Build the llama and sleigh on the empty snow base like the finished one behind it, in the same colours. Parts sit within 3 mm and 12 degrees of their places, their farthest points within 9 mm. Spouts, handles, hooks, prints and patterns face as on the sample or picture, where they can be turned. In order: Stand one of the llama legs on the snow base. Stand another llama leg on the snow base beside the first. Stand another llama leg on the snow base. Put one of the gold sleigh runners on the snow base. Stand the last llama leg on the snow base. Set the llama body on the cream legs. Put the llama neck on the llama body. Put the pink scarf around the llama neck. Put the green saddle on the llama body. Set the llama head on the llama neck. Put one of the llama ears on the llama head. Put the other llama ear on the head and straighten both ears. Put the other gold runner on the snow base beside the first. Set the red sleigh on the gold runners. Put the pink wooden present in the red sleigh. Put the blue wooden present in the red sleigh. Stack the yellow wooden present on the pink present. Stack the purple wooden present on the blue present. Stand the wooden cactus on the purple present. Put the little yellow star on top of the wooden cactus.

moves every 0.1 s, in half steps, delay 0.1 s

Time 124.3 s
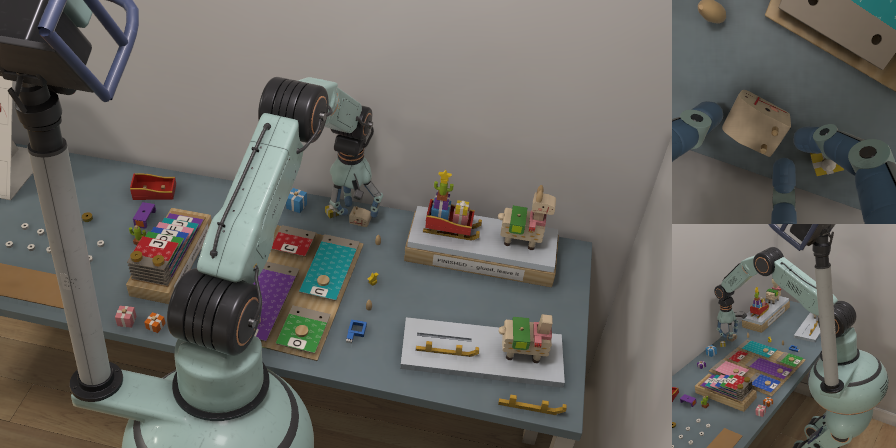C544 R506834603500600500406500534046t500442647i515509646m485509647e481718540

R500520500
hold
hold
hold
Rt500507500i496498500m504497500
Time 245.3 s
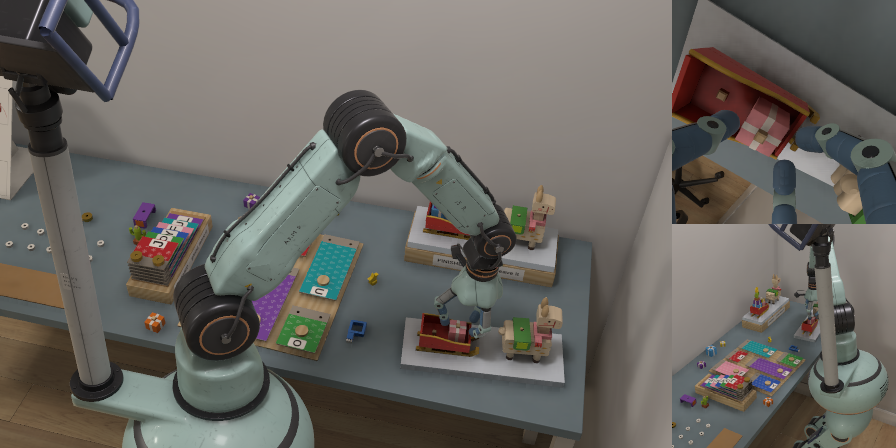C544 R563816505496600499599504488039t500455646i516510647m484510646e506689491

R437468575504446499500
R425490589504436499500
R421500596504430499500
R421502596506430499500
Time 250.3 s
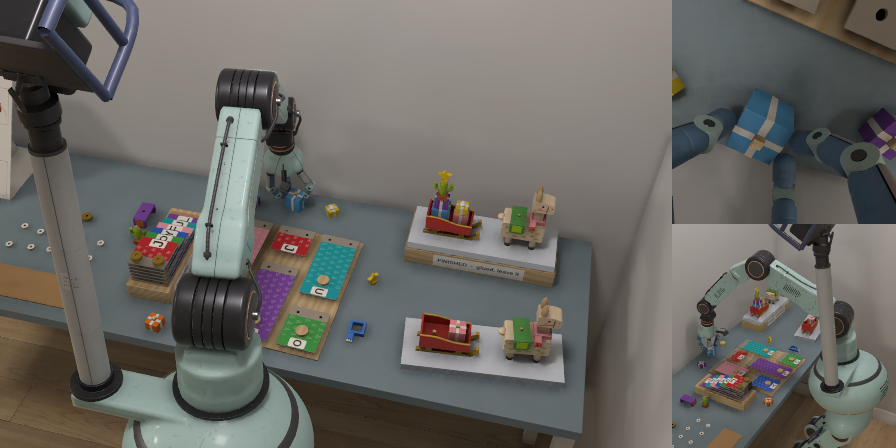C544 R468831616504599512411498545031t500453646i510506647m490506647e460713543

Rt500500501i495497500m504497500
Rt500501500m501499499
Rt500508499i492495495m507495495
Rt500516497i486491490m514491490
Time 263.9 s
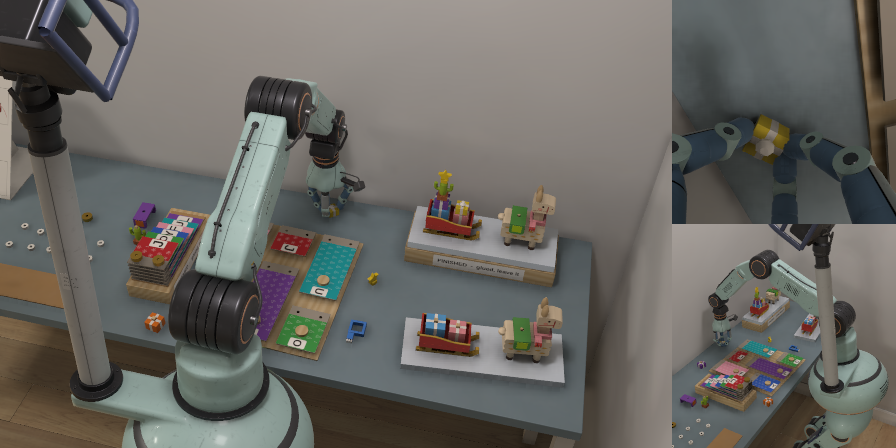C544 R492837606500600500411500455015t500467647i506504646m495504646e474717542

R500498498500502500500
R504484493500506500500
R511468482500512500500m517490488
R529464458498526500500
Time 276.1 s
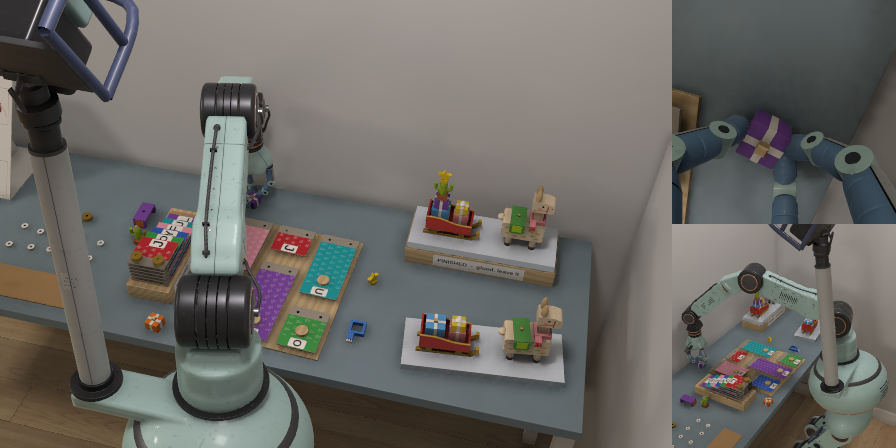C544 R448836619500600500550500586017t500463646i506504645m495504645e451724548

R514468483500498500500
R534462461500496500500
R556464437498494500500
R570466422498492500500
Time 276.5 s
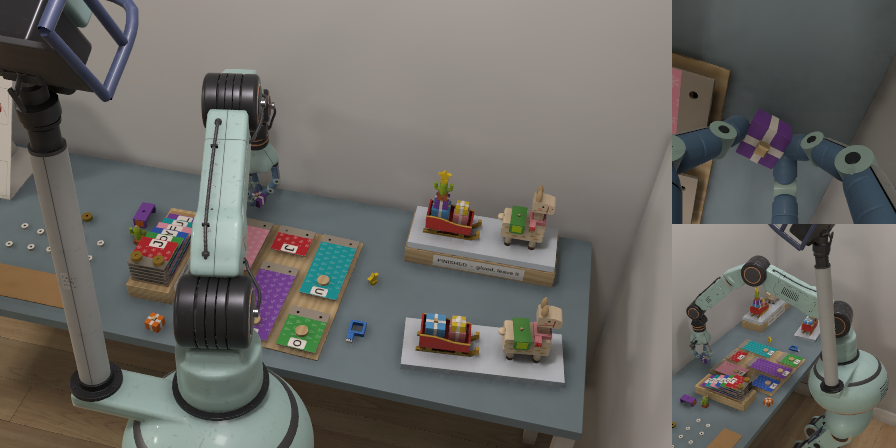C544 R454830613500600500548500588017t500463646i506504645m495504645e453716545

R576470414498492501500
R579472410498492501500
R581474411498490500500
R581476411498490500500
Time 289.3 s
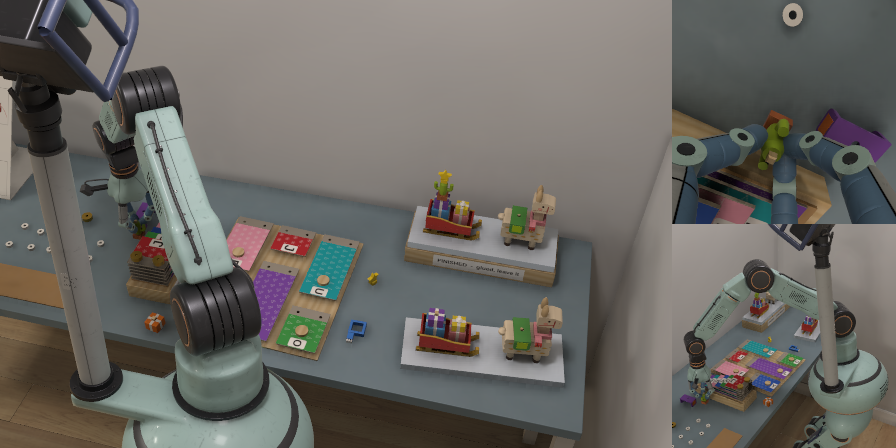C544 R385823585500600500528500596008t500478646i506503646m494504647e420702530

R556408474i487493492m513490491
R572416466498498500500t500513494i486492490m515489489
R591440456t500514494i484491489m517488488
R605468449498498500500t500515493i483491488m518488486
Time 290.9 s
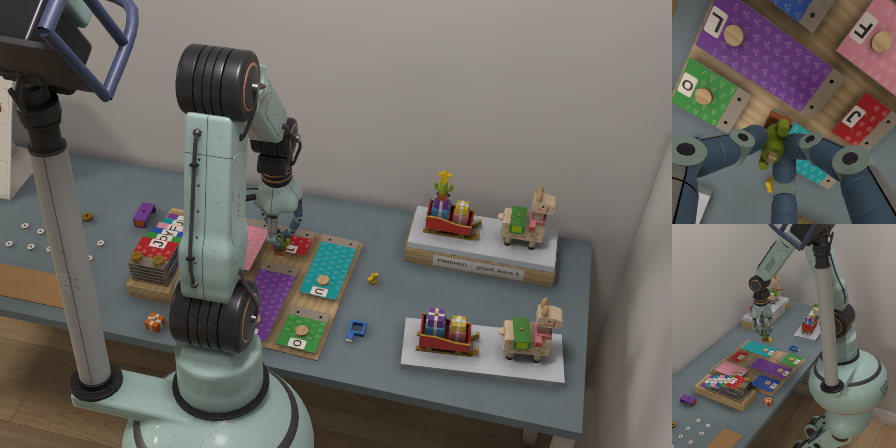C544 R473798544499600497523503597008t500478646i506503646m494504646e458670492

R614496447
R616496446497498497500
R614496445
R616498446
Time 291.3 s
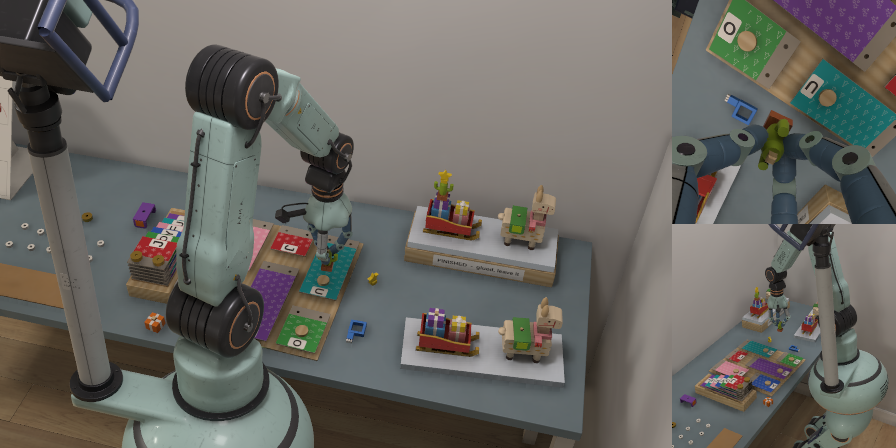C544 R501797531500600496522504597008t500478646i506503646m494504646e465670489

R616500446499498498500
R616500448
R616500446496498499500m516487487
R618502446
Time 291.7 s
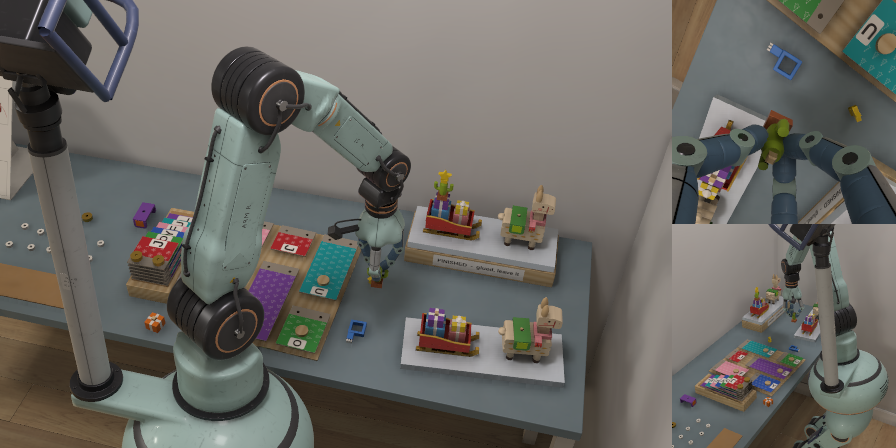C544 R522797521500600496521504598008t500478646i506503646m494504646e472671489

R609504450499498498500
R597506456
R570512467
R544518482
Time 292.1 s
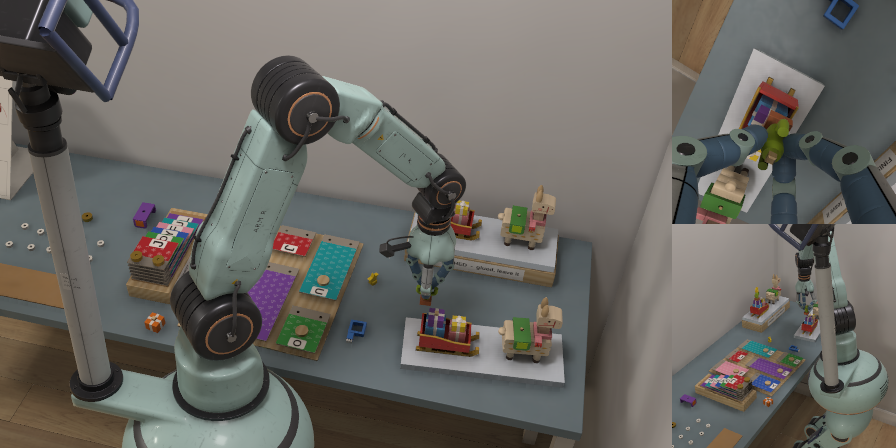C544 R544798511500600495520505598008t500478646i506503646m494504646e485675489

R523514491t500513494i486493491m514488489
Rt500511496i489495494m511489492
hold
hold
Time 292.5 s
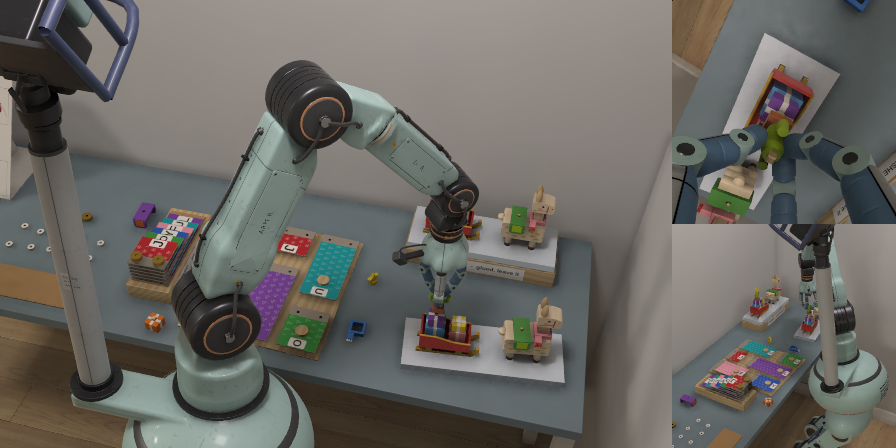C544 R548800509501600495520505598008t500477646i506503646m494503647e489678490

R500502500
R498506500499498498500
R498508500
R500506502
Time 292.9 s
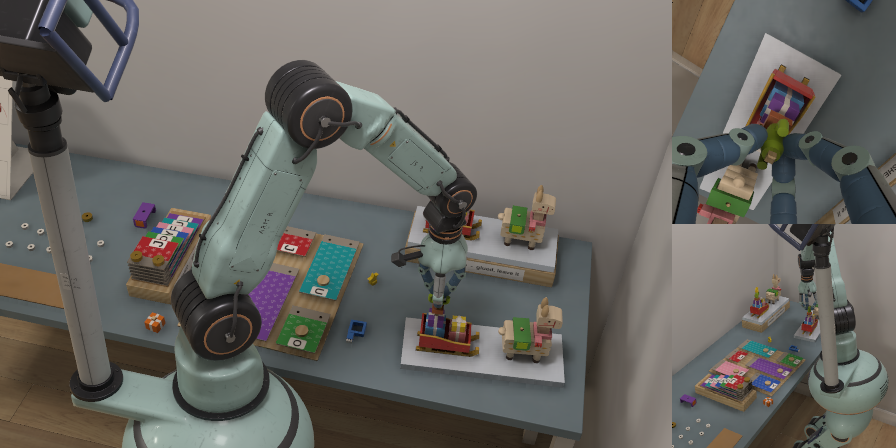C544 R548801509502600494519505598008t500477646i506503646m494503647e489678490

R500506500
R500508500
R500508500
R500508500
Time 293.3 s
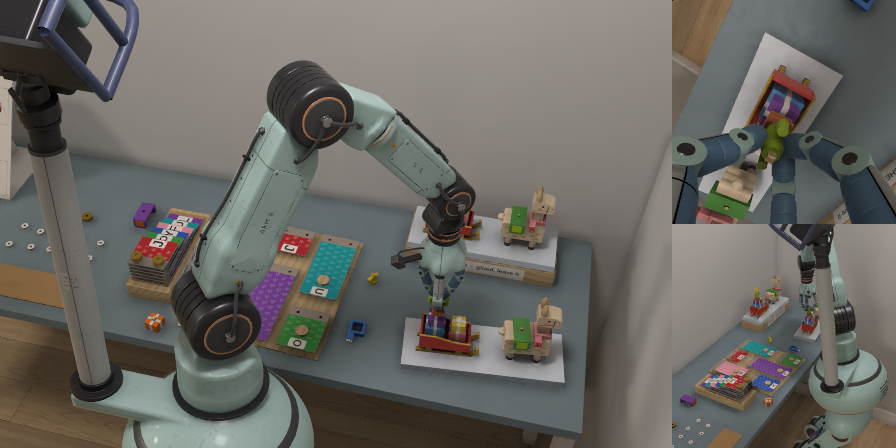C544 R548803509502600494519505598008t500477646i506503646m494503647e490678490

R500506500
R500506502
R500506502
R500508500
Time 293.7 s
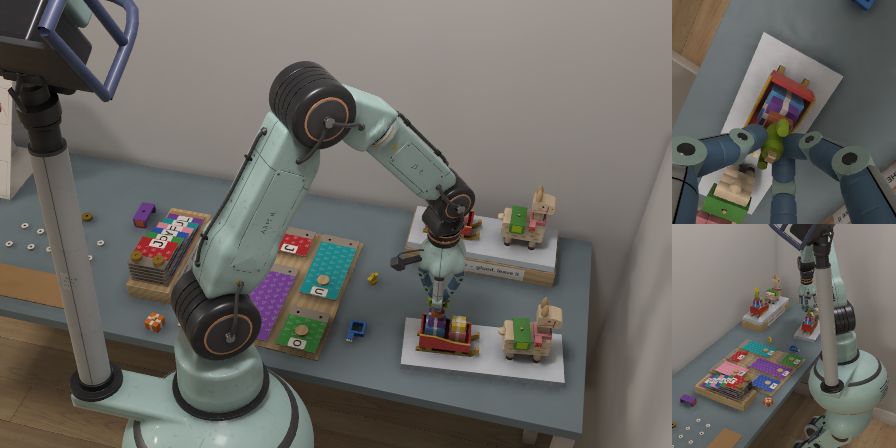C544 R548804509502600494519505598008t500477646i506503646m494503647e491679491

R498508500
R498508500
R500510500502500500500t500513494i488493492m513488490
Rt500515493i487492491m515487488
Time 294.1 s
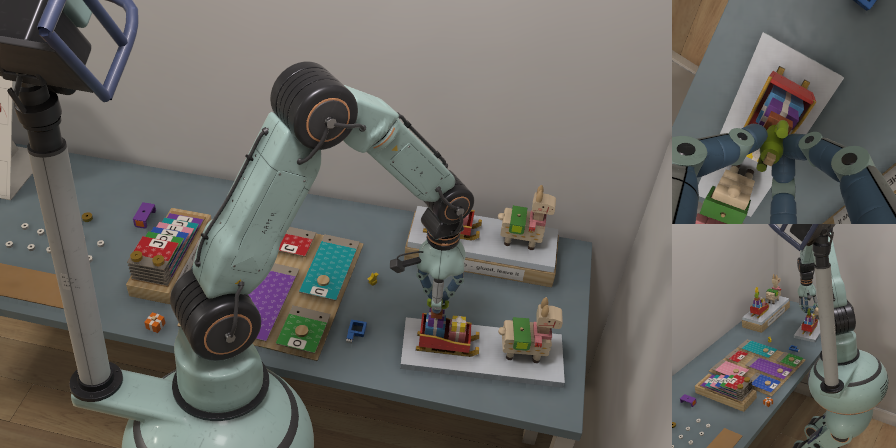C544 R548805509502600494519505598008t500477647i505503646m493503647e491679491

R500504500500500500500t500517492i485491489m517487486
Ri485492490m517487487
Rt500516493
Ri486492490
hold
Rt500492500i504502500m496502500
Rt500494499
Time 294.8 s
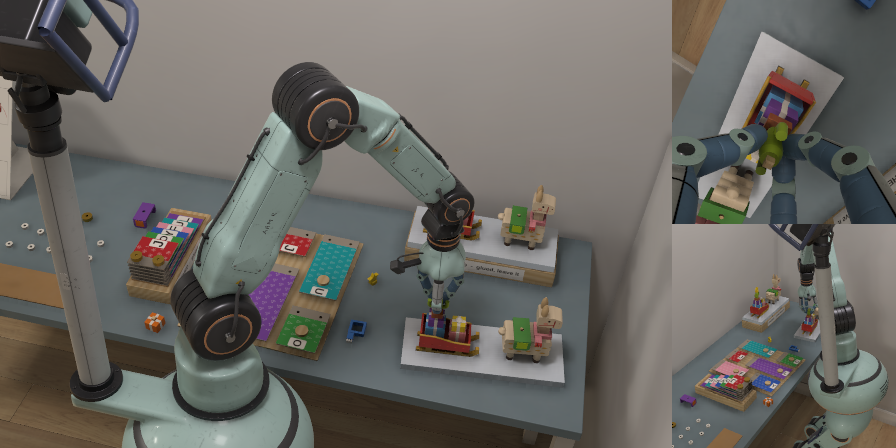C544 R548806509502600495519505598008t500477646i505503645m494503646e492680491

Rt500495498i504503500
R500500500t500495499i504503500m496503500
Rt500499501i505503501m496503500
Ri506503501m496503500
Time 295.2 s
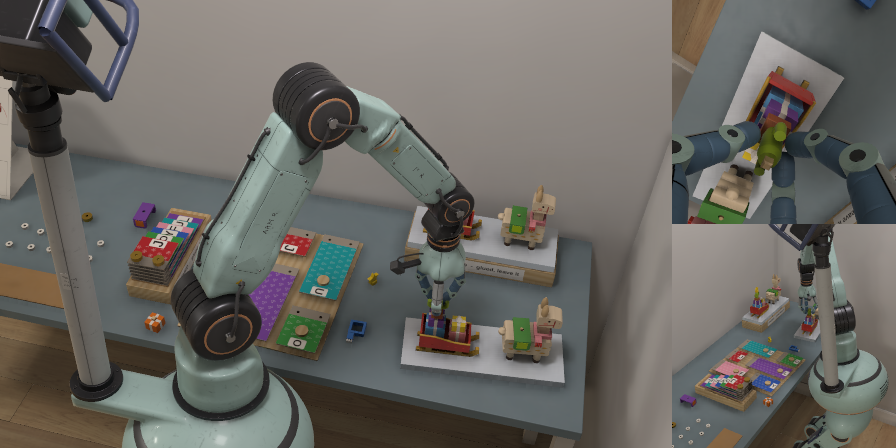C544 R548806509502600495519505598019t500470645i510506645m490506646e492680491

Rt500502501i506504501m495503500
Rm496503501
hold
hold
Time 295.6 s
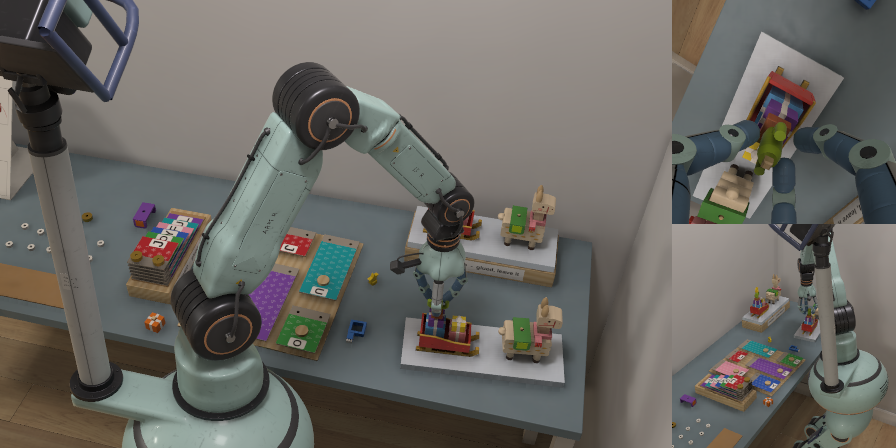C544 R548806509502600495519505598026t500471646i515509646m485508646e492680491

R500482500
R500462502
R494442509500494500500
R485432521500486500500
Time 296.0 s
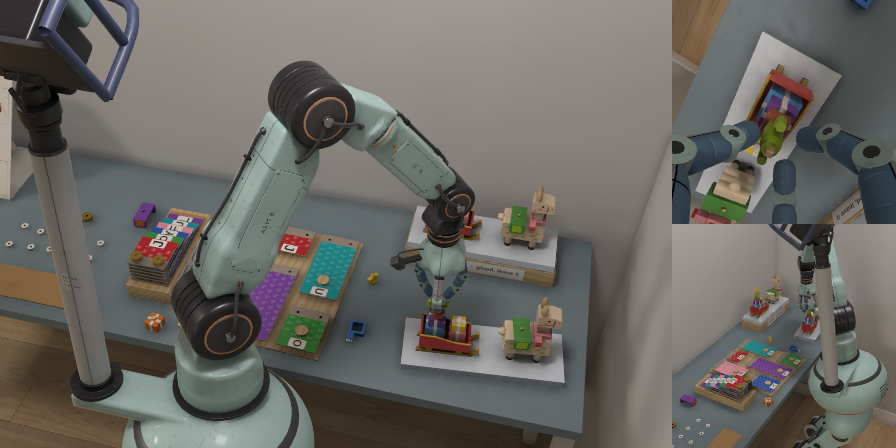C544 R548800510502600495519505598028t500471646i516510646m484510647e487677489

R465464549501470502500
R449506576501454504500
R445540583501448504500
R445556581503450505500
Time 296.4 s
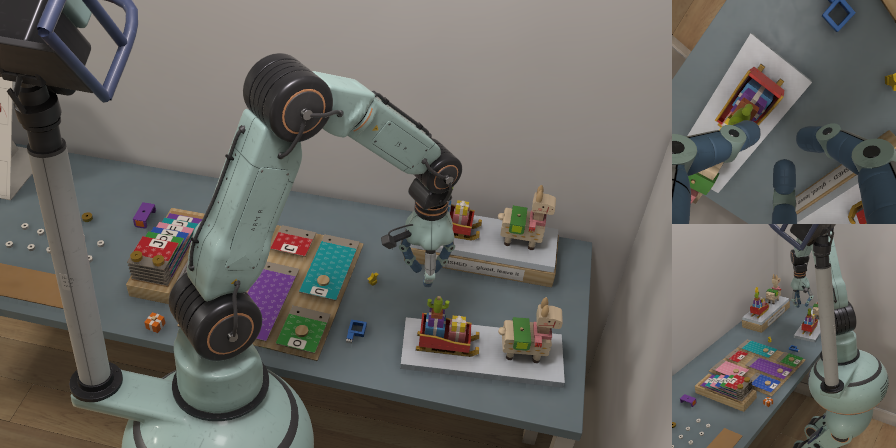C544 R539796522502600496492504600028t500471646i516510646m484510647e482676493

R448564578503452503500
R446570578503450503500
R449568576503452503500
R449570574505454503500
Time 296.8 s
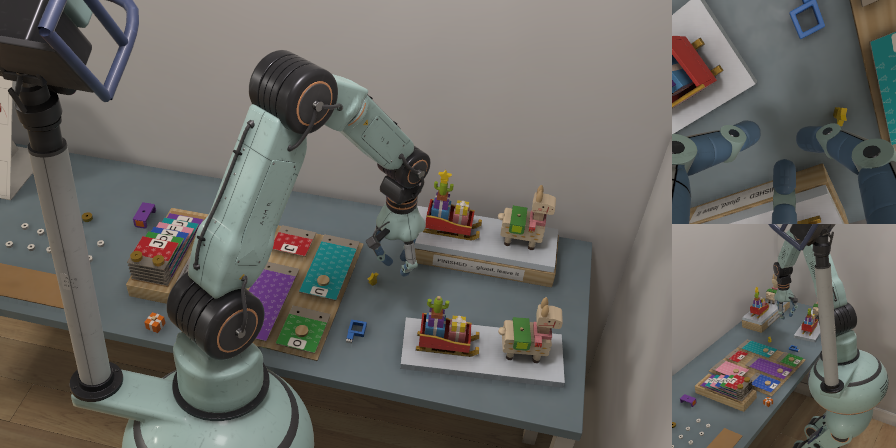C544 R527810539501600497456503590028t500471646i516510646m484510647e484682505

R455570565504458501500
R465562553504466501500
R476552533504480501500
R490538514502492500500
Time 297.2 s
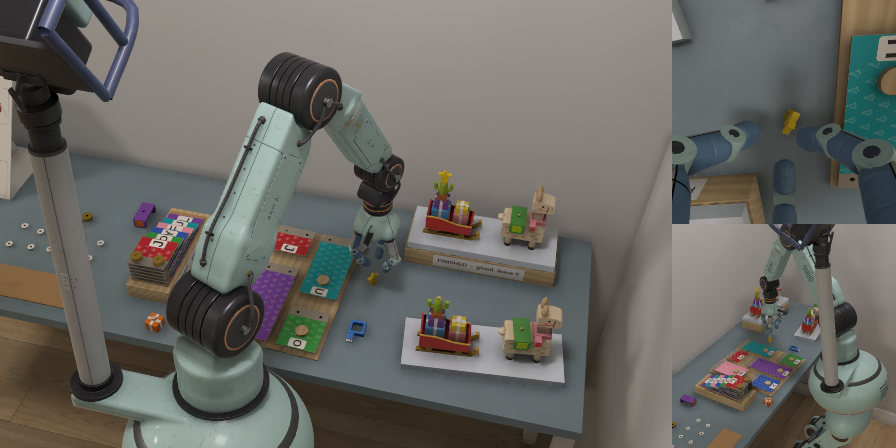C544 R518823551500600499433501575028t500471646i516510646m484510647e486689514

R497522503
hold
hold
hold
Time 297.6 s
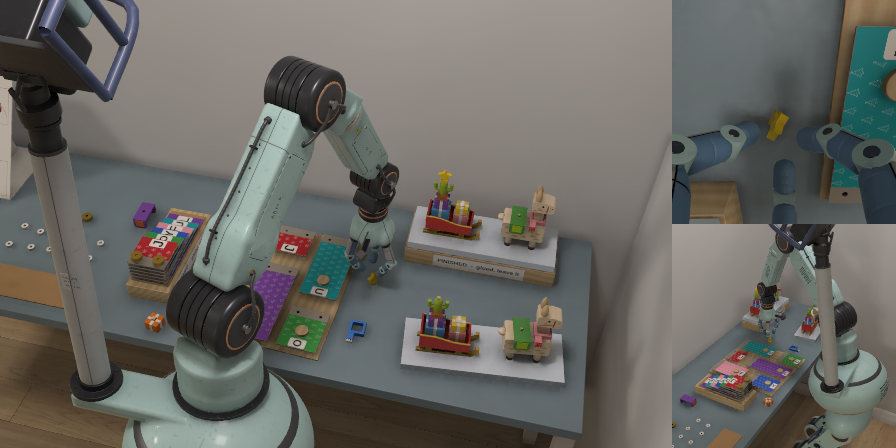C544 R517828553500600500431500572028t500471646i516510646m484510647e487692517

hold
Rt500506501i498499501m501499500
Ri498499501
Rt500505500i499499500
hold
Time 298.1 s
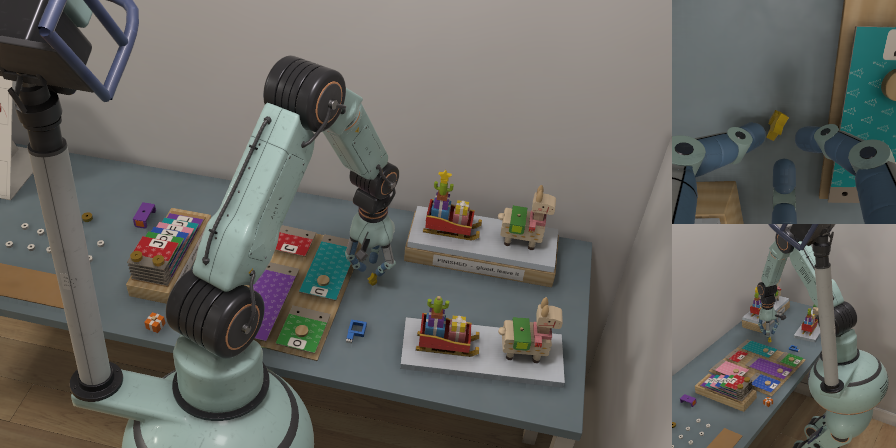C544 R517828553500600500431500572024t500476647i515509647m485509647e487692517

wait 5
R500516500
R500530498
R500534498
R500530500
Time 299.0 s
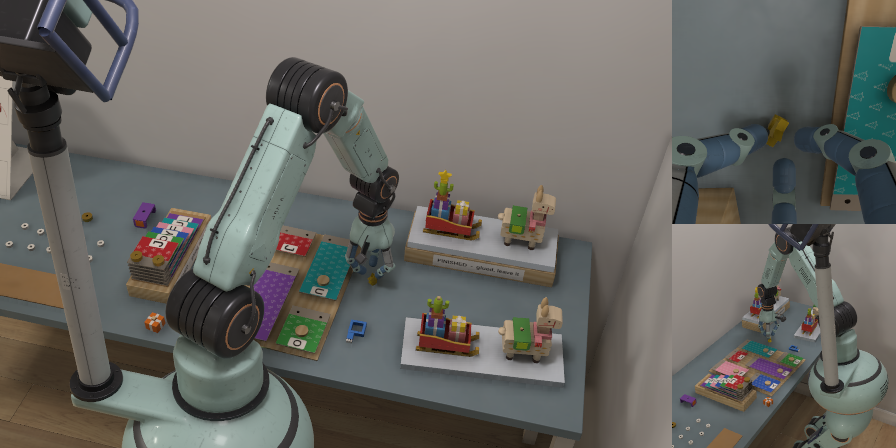C544 R517832553500600500431500572022t500477646i515509647m485509647e489696519

R500518500
hold
hold
Rt500504500i496497500m505497500
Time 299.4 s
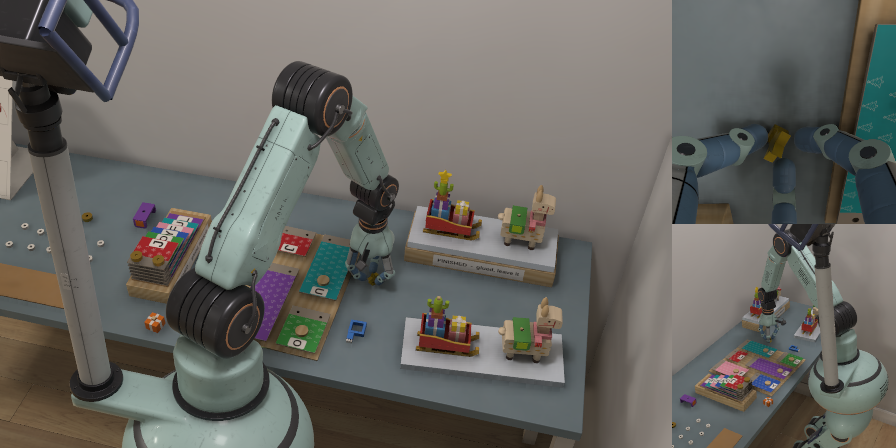C544 R517835553500600500431500572022t500477646i515509647m485509647e490697521

hold
Rt500504500i496497500
Rt500504500i495498500m505497500
Rt500504500i495498500m505497500
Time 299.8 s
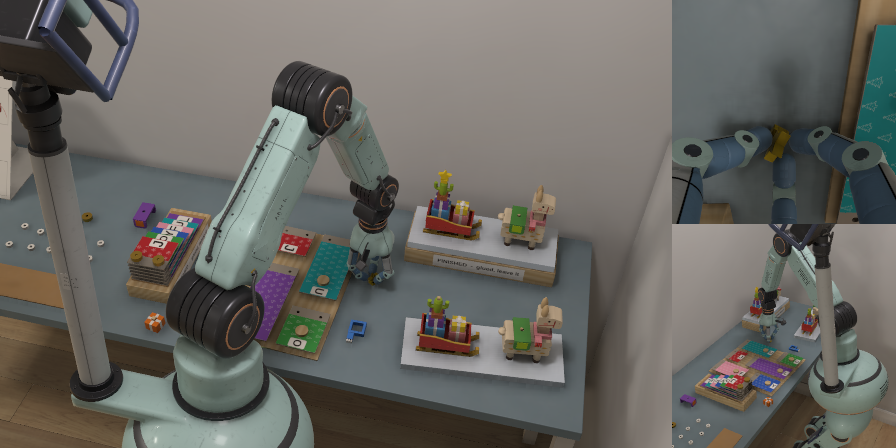C544 R517835553500600500431500572012t500482646i511506647m490506647e490697520

Rt500504500i495498500m505497500
Rt500499500i495497499
Rt500501500i498498499m502498499
Rt500506497i494496496m507495495
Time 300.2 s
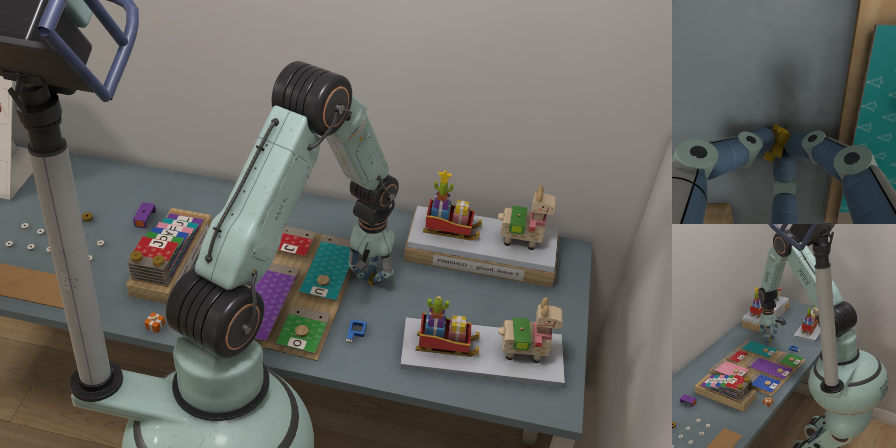C544 R517835553500600500431500572007t500482647i507505647m493504648e490697520

Rt500510496i490493493m512493492
Rt500512494i487492491m514492490
hold
Rm513492491
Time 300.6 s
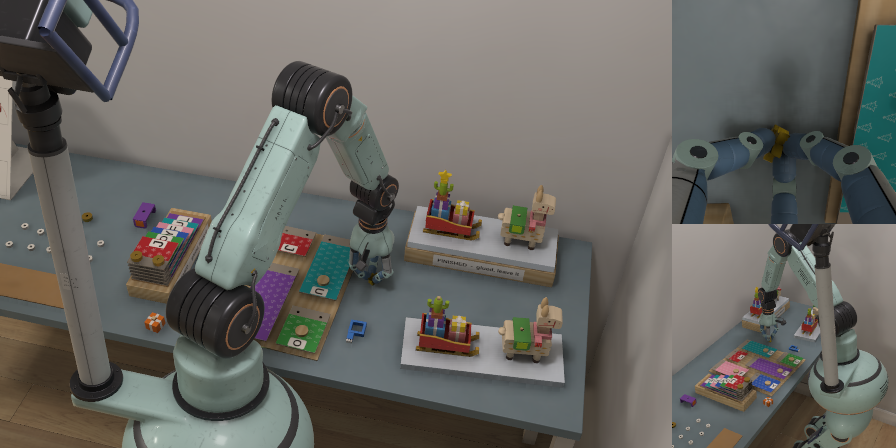C544 R517835553500600500431500572003t500484646i506504646m495504646e490697520

R500498500
R503482497500502500500
R507464487500508500500
R520444468500518500500
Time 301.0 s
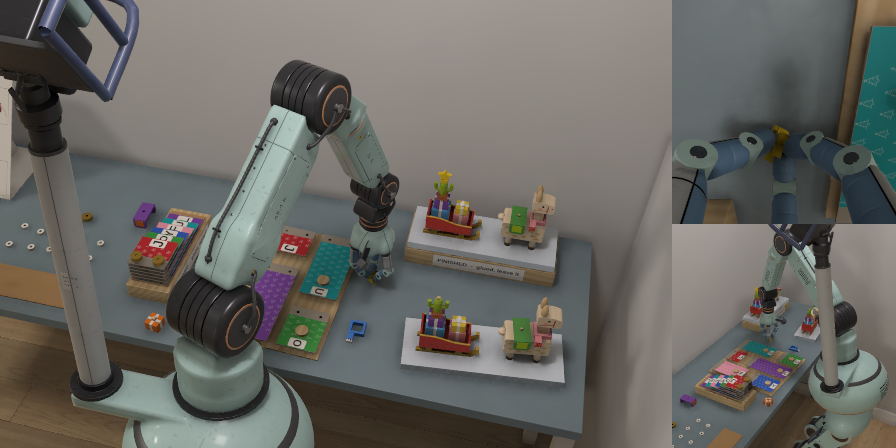C544 R518832552500600500433500574003t500484646i506504646m495504646e489694518

R535430449498530501500
R545424435498538501500
R550422428498542500500
R553422424498544500500
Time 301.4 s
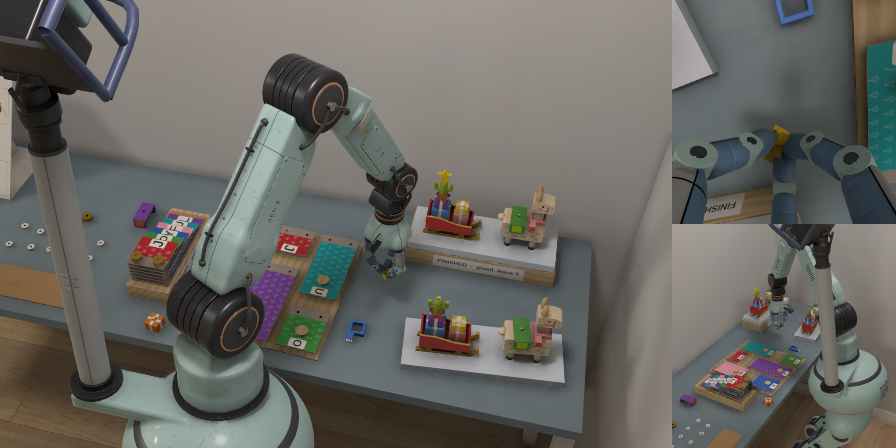C544 R527815538500600500455500589003t500484646i506504646m495504646e487684505

R554424422496546501500
R557424419496546501500
R556428421496546499500
R551436424496544499500
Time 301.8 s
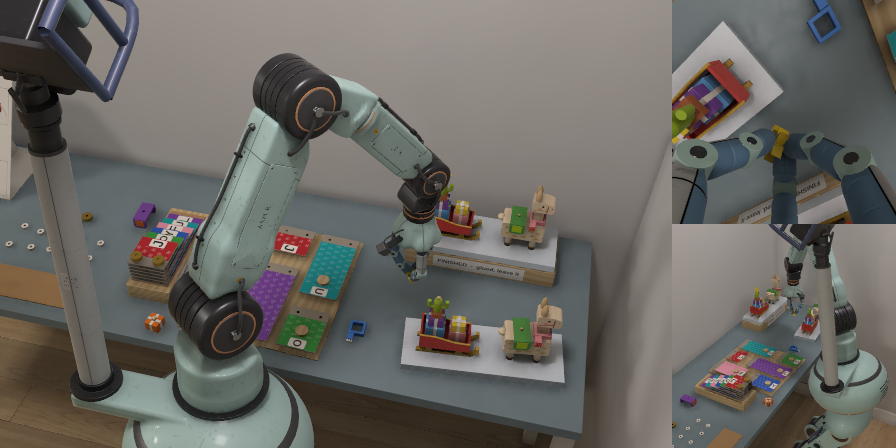C544 R538800523499600499484501599003t500484646i506504646m495504646e485678495

R547450431496540499500
R538476445496532499500
R525500463498522500500
R512506482
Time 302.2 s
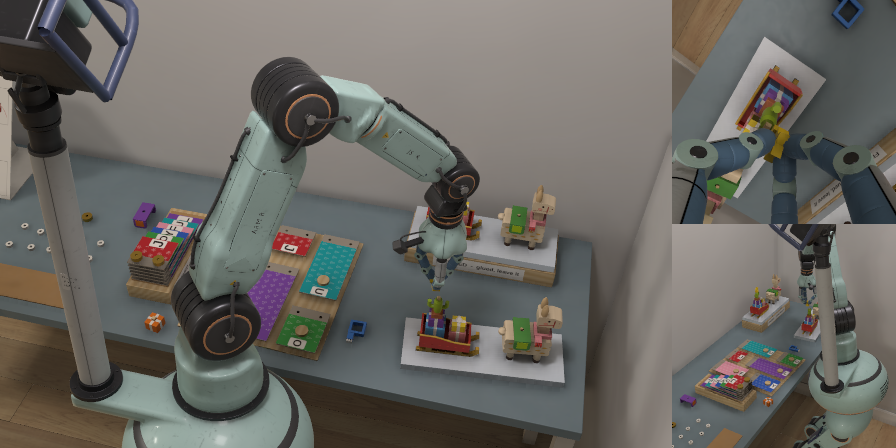C544 R548792509498600497513503599003t500484646i506504646m495504646e486675487

R505502497498502500500
hold
hold
hold
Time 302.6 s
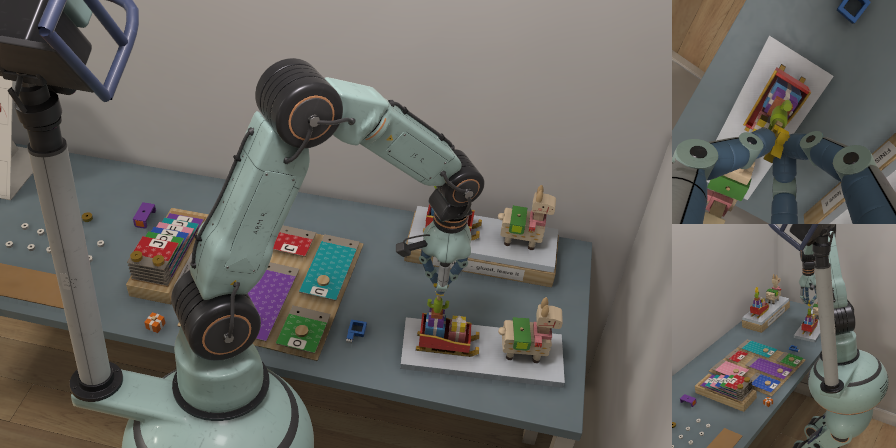C544 R548793508499600497514504599003t500484646i506504646m495504646e486675487

R498504500
R498508500
R500510500
R500508500
R500506500
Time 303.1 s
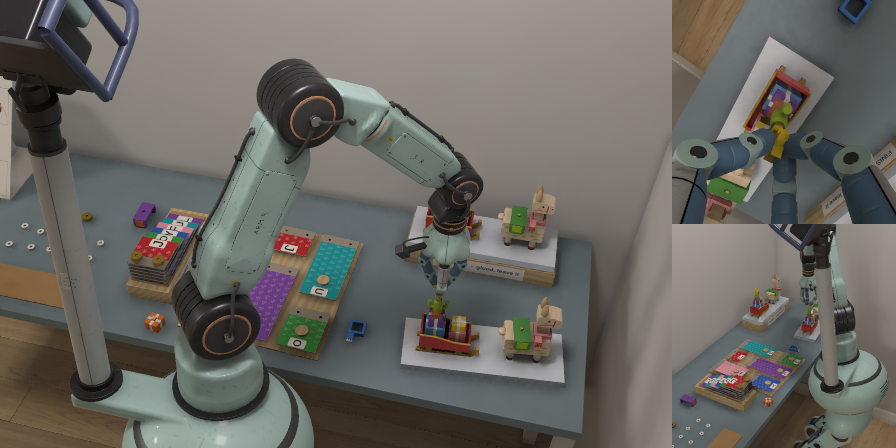C544 R548794508498600496514504599003t500484646i506504646m495504646e487676488

R500506500
R500506500
R500506500
R500506502
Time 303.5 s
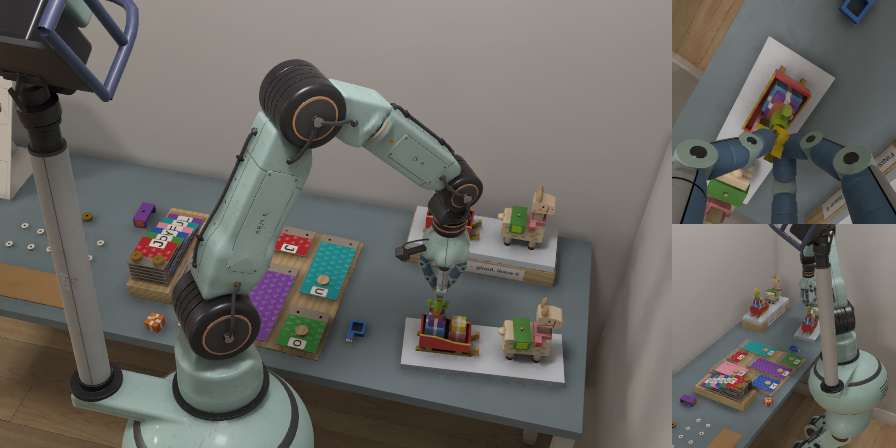C544 R548796508499600497514504599003t500484646i506504646m495504646e488676488

R498506501
R498506501
R500506500
R500508500
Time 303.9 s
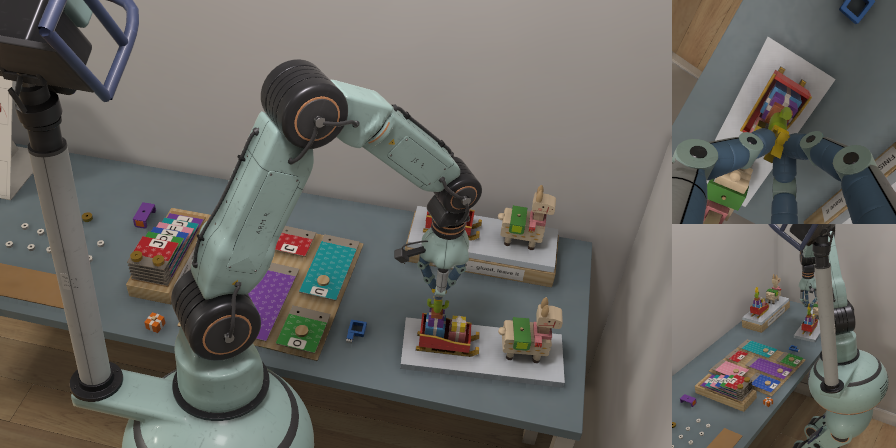C544 R548797509499600496514504599003t500484646i506504646m495504646e488677488

R500510500
R500500500
R500496500
hold
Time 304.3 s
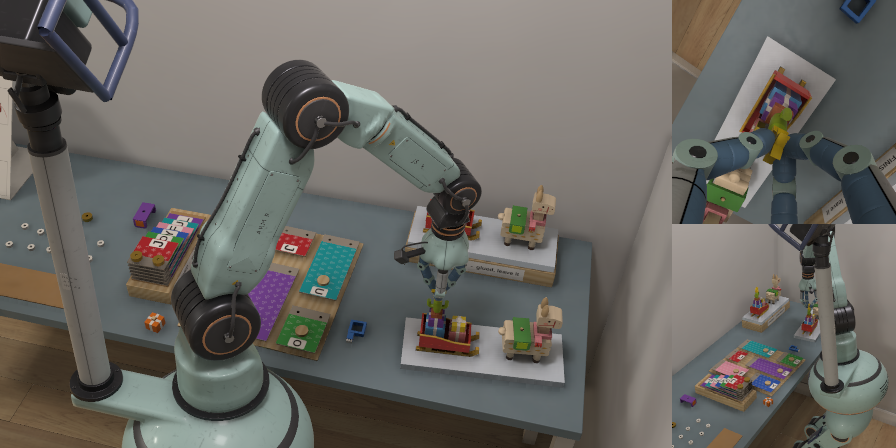C544 R548797509499600496514504599003t500484646i506503646m495503646e488677488

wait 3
Rt500495500i503502500m497501500
Rt500496499
Rt500496499i503502500m497502500
Rt500496499i503502500m497502500
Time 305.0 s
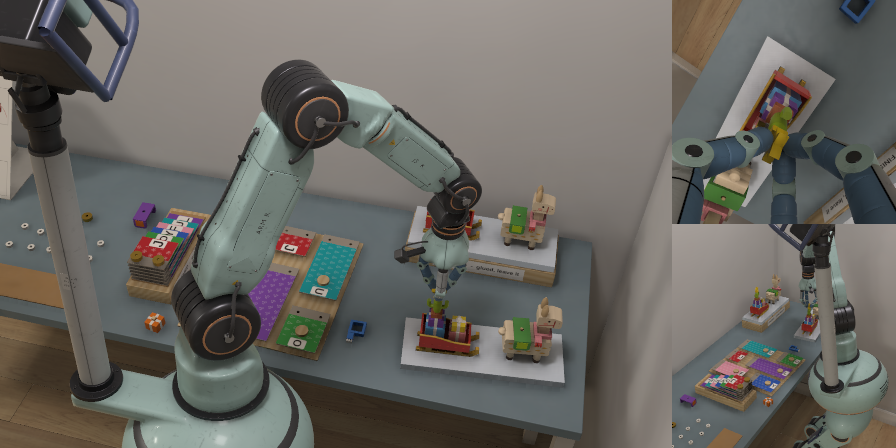C544 R548797509499600497514504599008t500481646i508504646m493504646e488677488

Rt500499501i503502500m497502500
Ri503502500m497502500
Ri504502501m497502500
Ri505503501m496502500
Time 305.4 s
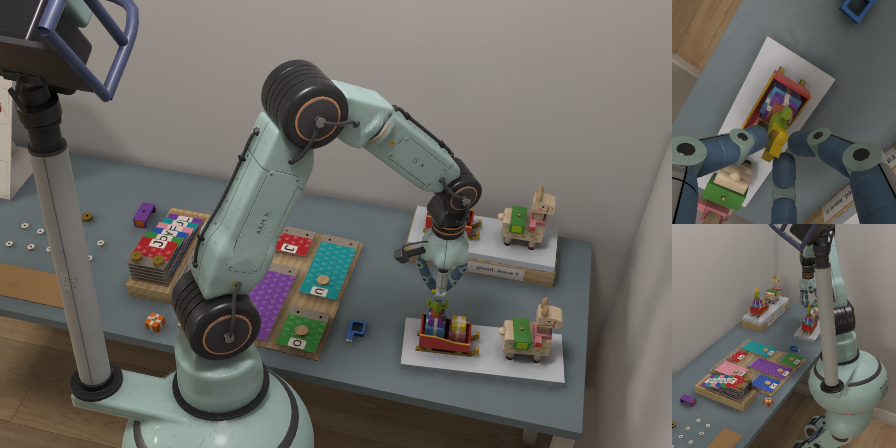C544 R548797509499600497514504599014t500479646i511506645m490506646e488677488

Ri505503501m496502501
Rm495503501
hold
hold
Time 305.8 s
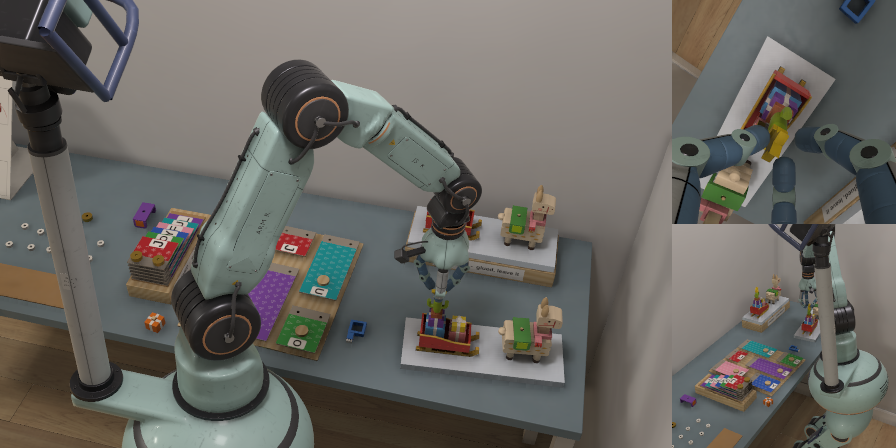C544 R548797509499600497514504599022t500479646i516509647m485509646e488677488

R500484500t500495500i506503500m493504500
R498466500t500483500i516509500m483509500
R485448492t500479500i520511500m480512500
R469440484502502500500t500483500m484509500
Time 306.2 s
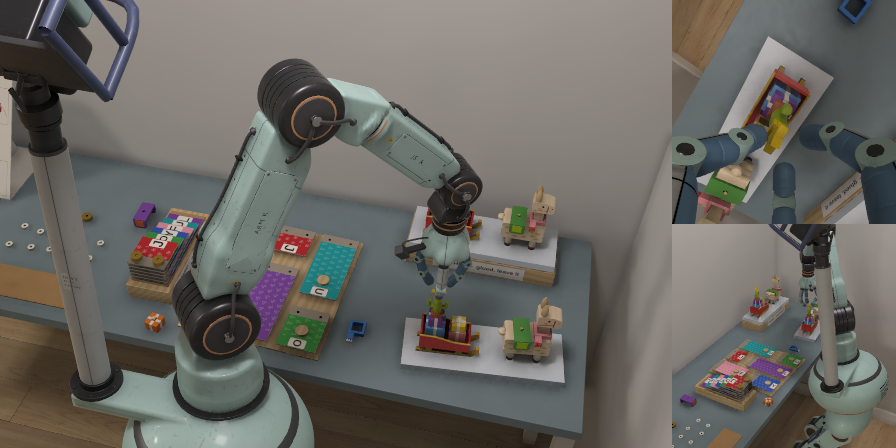C544 R547792508499600497514504599042t500470647i525514647m475514647e484674486

R443444472
R421460462502500499500
R417470461504498499500i501501500
R426478466
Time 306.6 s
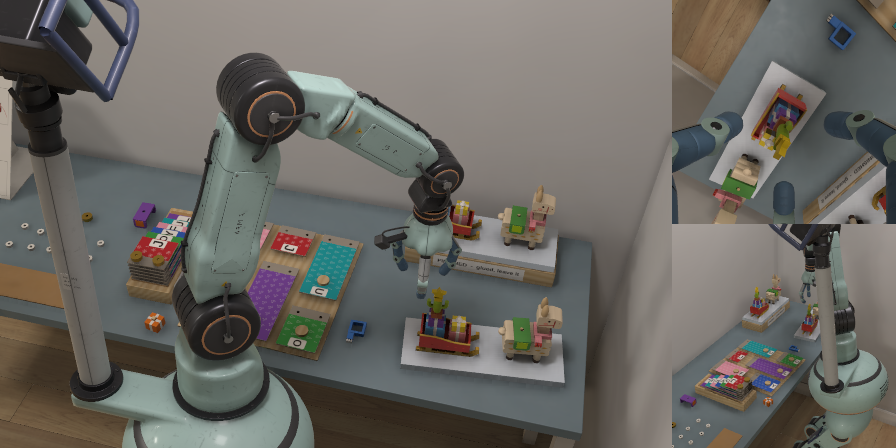C544 R536782503500600498514502599069t500457647i537521647m464521647e470668480

R446486475502500500500
R467492484
R483496492
hold
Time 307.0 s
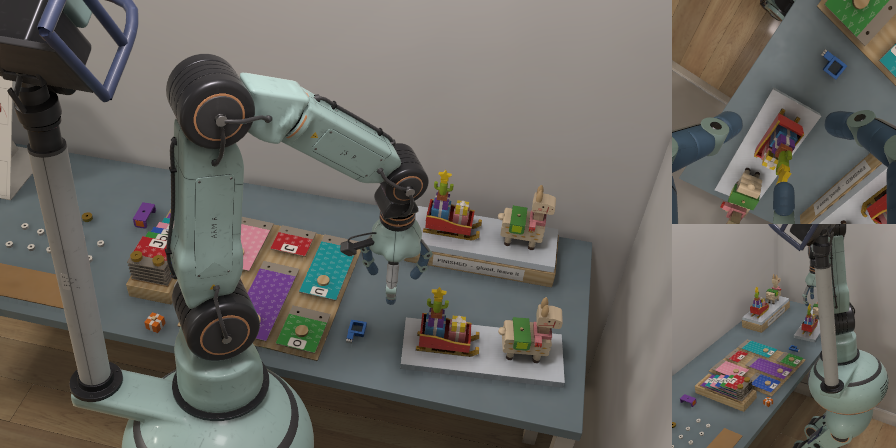C544 R524778497500600501514499599069t500457647i537521647m463521647e456665474

hold
hold
hold
hold
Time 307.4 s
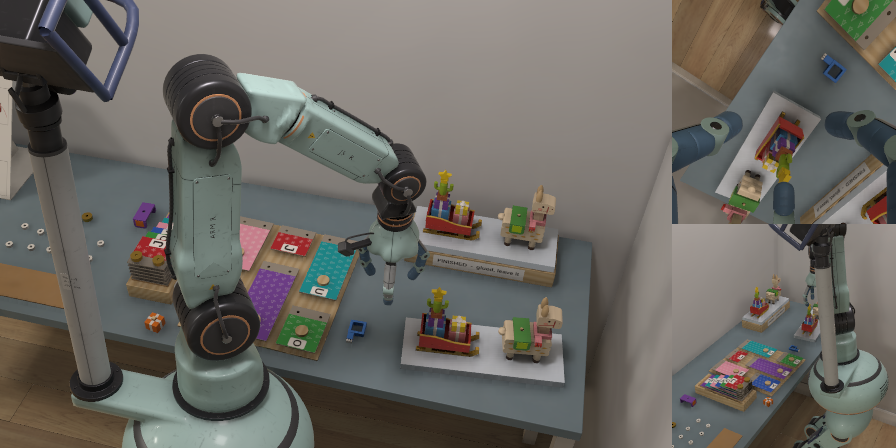C544 R523778496500600500514500599069t500457647i537521647m463521647e456665475

hold
hold
hold
hold
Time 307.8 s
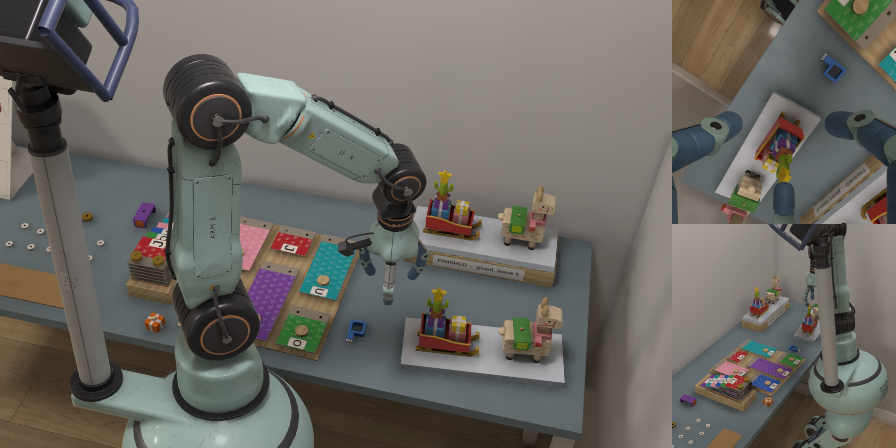C544 R523778496500600500514500599069t500457647i537521647m463521647e456665475

hold
hold
hold
hold
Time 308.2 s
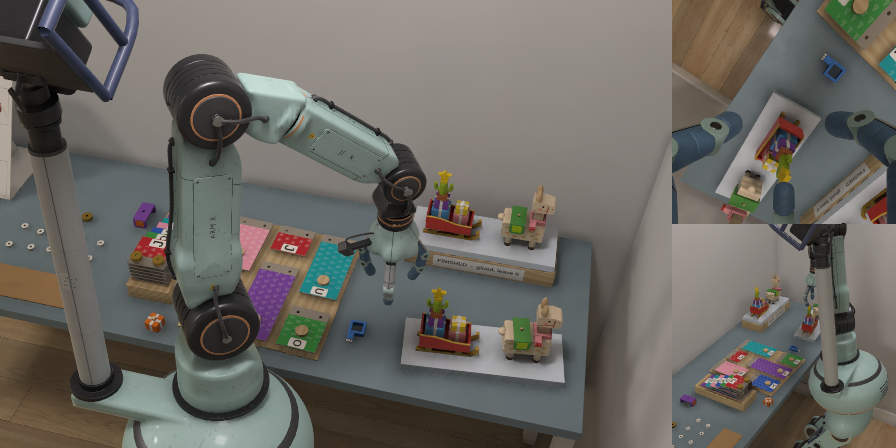C544 R523778496500600500514500599069t500457647i537521647m463521647e456665475

done
